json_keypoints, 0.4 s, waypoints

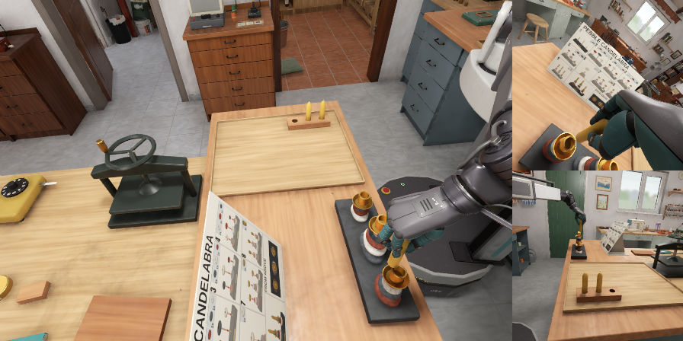R 461 625 1025, 0 0 -100, 98 19 0, 11, tips 15 35 121, 23 59 122, 7 63 123, -8 29 64, -17 31 56. Base. Camera 649 913 1532, 17 -67 -72, -98 -15 -9
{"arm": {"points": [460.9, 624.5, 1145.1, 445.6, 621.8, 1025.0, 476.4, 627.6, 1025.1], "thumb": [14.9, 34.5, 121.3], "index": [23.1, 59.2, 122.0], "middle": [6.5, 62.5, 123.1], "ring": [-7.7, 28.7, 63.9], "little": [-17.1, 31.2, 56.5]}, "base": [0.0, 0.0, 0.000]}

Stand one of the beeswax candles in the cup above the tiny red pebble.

{"arm": {"points": [461.5, 624.2, 1143.0, 451.0, 622.8, 1023.0, 471.2, 626.7, 1022.9], "thumb": [15.9, 52.5, 114.3], "index": [22.1, 52.2, 120.0], "middle": [5.5, 49.5, 117.1], "ring": [-7.9, 28.8, 62.4], "little": [-16.5, 31.3, 57.2]}, "base": [-0.2, 0.2, 0.000]}
